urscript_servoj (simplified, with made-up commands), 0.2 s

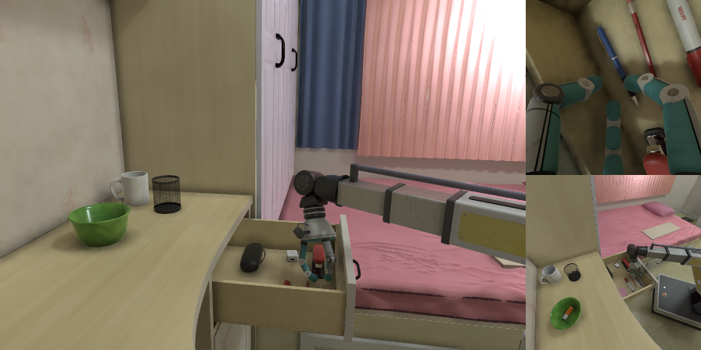R joints -12 110 110 15 -112 27, 595 171 649, -41 16 -90, 88 -19 -44, 29, tips 0 -23 147, 19 11 147, -19 11 147. Torso joints 390. Camera -18 810 1147, 78 -57 -25, -58 -81 0
servoj([-0.2023, 0.110, 0.110, 0.2578, -1.9532, 0.4792])
rq_move(203)
set_thumb([0.000, -0.023, 0.147])
set_index([0.019, 0.011, 0.147])
set_middle([-0.019, 0.011, 0.147])
set_torso([0.390])

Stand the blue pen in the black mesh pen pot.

servoj([-0.1995, 0.112, 0.112, 0.2675, -1.9657, 0.4803])
set_thumb([0.000, -0.022, 0.147])
set_index([0.020, 0.011, 0.147])
set_torso([0.370])
